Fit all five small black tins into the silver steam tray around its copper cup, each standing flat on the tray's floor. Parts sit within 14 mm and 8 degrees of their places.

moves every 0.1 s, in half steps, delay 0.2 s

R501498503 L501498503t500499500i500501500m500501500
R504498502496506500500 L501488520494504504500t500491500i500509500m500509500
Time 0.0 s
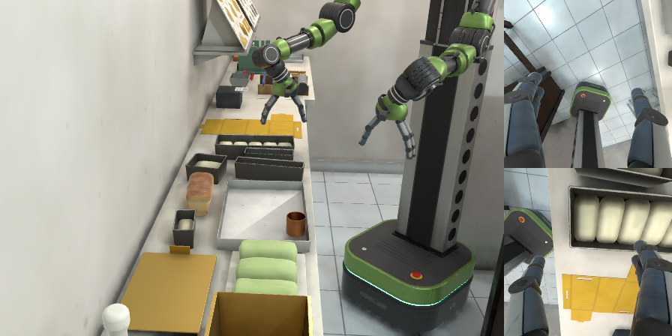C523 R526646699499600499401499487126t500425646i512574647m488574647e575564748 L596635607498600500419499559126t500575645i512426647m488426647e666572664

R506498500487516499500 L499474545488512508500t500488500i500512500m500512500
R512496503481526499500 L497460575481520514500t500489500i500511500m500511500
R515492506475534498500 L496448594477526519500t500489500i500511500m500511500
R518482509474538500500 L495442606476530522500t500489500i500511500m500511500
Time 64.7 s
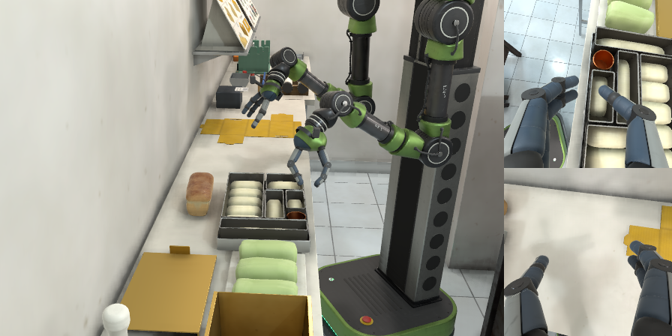C523 R497642691444582489481500598119t500431646i512568647m488568647e598641727 L539645575496579439400496501029t500524645i512478647m488478646e634642624

L542444498500500494500
L524468499
hold
hold
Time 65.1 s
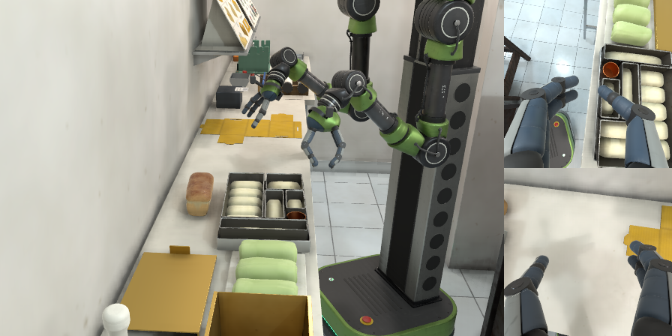C523 R497642691444582489481500598119t500431646i512568647m488568647e598641727 L548632574499579439400500501028t500523645i512478647m488478646e631642623

hold
hold
hold
hold
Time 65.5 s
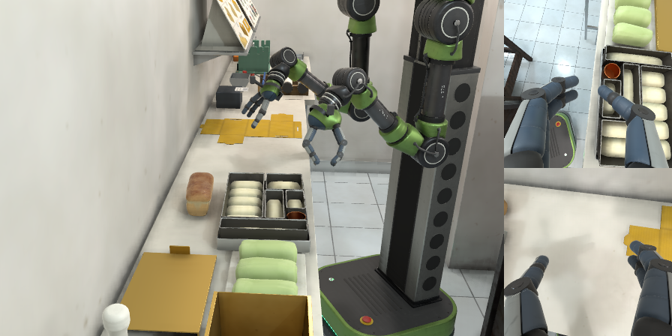C523 R497642691444582489481500598119t500431646i512568647m488568647e598641727 L548631574500579439400500501028t500523645i512478647m488478646e631642623

hold
hold
hold
hold
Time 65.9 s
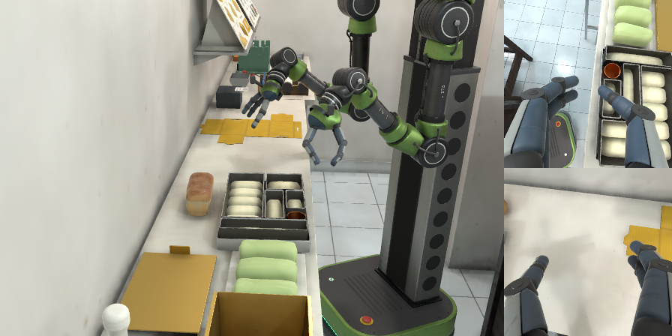C523 R497642691444582489481500598119t500431646i512568647m488568647e598641727 L548632574500579439400500501028t500523645i512478647m488478646e631642623

hold
hold
hold
hold
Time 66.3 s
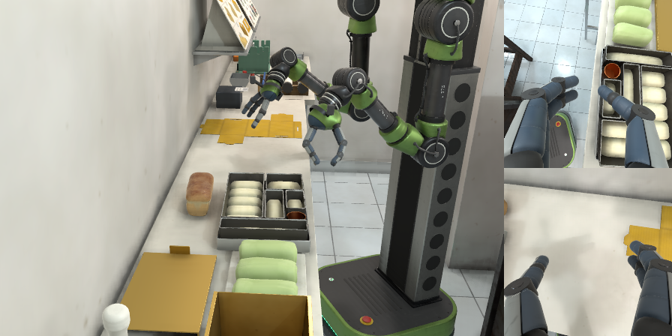C523 R497642691444582489481500598119t500431646i512568647m488568647e598641727 L548632574500579439400500501028t500523645i512478647m488478646e631642623

done
